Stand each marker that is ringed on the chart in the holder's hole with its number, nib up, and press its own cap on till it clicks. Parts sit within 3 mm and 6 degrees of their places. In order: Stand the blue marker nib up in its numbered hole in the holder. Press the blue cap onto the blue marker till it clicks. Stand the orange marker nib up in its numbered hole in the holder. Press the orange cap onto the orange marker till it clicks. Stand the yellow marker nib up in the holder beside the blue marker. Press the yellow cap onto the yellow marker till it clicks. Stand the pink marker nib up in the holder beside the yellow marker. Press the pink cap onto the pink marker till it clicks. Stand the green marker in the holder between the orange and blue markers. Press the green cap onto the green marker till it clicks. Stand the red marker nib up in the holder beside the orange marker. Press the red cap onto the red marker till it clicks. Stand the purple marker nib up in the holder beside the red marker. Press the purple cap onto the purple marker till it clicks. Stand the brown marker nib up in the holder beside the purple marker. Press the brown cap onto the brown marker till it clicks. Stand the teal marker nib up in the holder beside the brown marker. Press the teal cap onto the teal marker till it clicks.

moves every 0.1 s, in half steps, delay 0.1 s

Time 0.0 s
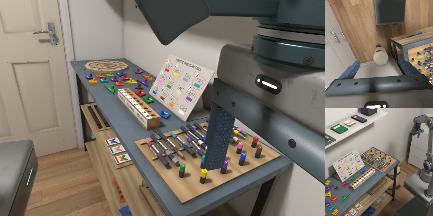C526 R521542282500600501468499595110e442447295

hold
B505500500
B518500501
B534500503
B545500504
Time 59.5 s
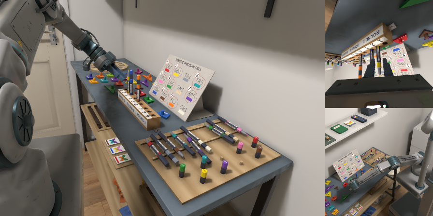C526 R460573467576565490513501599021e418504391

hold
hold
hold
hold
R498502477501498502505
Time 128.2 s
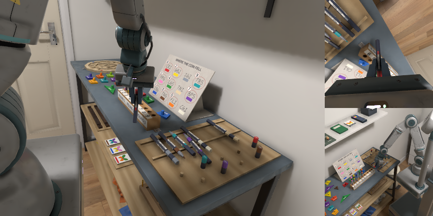C526 R481573411502591541400500505012e471451331

R482474551531520498500
R489474555530522496500
R495474559530522496500
R507480561530522494500
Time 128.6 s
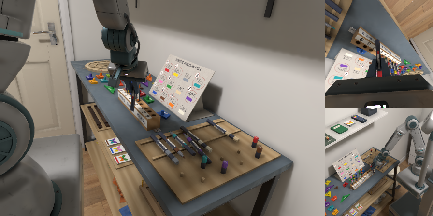C526 R478568423512580559402499521012e460450336

R515490560529524492500
R517502554525522491500
R518510545521516493500
R518514532513510495500
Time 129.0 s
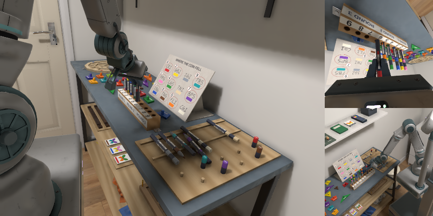C526 R482567434526566570407499536012e455454347

R512512521506506498500
R504508511
R502502506
hold
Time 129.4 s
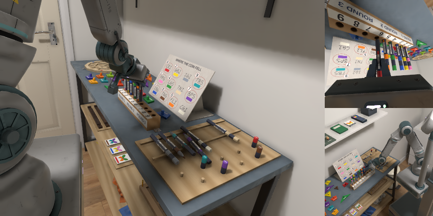C526 R483569437528564571408499538012e456456351

hold
hold
R501506502497500499500
R501512504
R501512504
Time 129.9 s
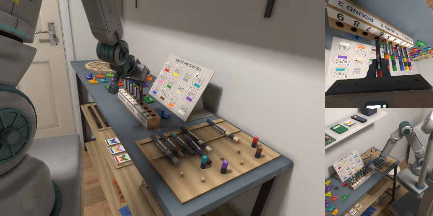C526 R484570438529565570408500538012e456457352

R502510499
R499512498
R500516500
R500522500
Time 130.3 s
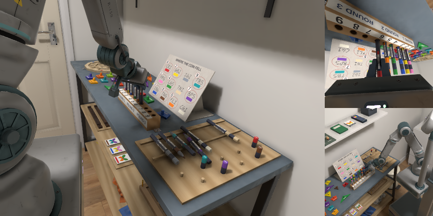C526 R484573438529565570408500538012e457458354

R500528500498500501500
R500532500
R499532498
R499524498
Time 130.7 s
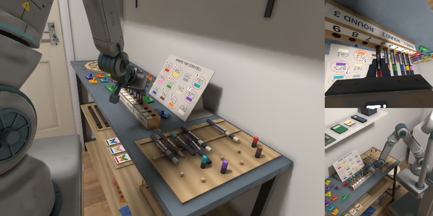C526 R484580438529565570408500538012e458462359

R499516498
R500508500
hold
hold
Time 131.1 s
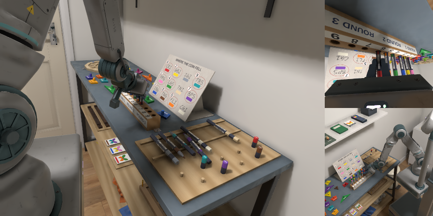C526 R484582438529566570408500538012e459463361

hold
R497500499500500500510
R497500499500500500509
R500500500
hold
